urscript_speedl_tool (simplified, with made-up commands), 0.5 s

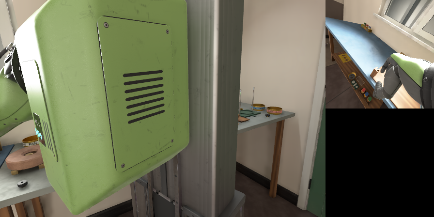R -876 265 307, -14 99 -7, -79 -6 61, 17, tips 17 24 106, 17 69 108, 6 43 74, -10 40 66. Base. Camera 438, -1 25 97, 100 5 0

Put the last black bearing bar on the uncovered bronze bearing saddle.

speedl(in_tool([0.000, 0.000, 0.000, 0.00, 0.00, 0.00]), a=5)
rq_move(208)
set_thumb([0.000, 0.000, 0.000])
set_index([0.000, 0.000, 0.000])
set_middle([0.000, 0.000, 0.000])
set_ring([0.000, 0.000, 0.000])
set_base([-0.236, 0.004, -0.072])
